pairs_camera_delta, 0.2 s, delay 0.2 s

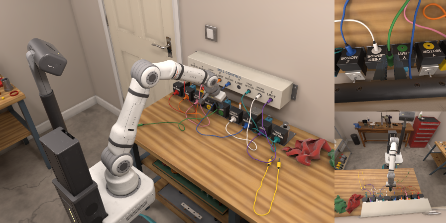R 278 -31 1667, 36 56 75, -70 -37 61, 12. Base. Camera 1110, -9 -80 -59

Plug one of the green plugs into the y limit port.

position x=+17 y=+56 z=+54 rotation rx=+0.2 ry=+0.2 rz=-0.2 grip=-12 | base forward=+0 left=+0 turn_left=+0.0
